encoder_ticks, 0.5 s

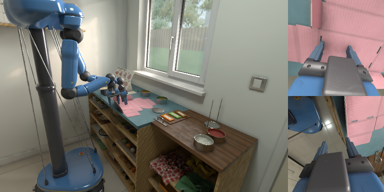R joints -15 -16 123 -2 -99 -73, 352 -154 913, 14 -1 -99, 99 -5 14, 61. L joints -26 13 77 -5 -79 23, 517 26 837, 21 -1 -98, -5 -100 0, 74. Torso joints 772. Base. Camera -41 -1307 1416, 48 81 -33, 87 -49 5
1882,1866,3444,2020,922,1219,61,1757,2196,2924,1994,1149,2314,74,772,0,0,2048

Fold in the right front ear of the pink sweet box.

1888,1863,3404,2022,964,1215,61,1757,2198,2900,1994,1168,2314,74,771,0,0,2048
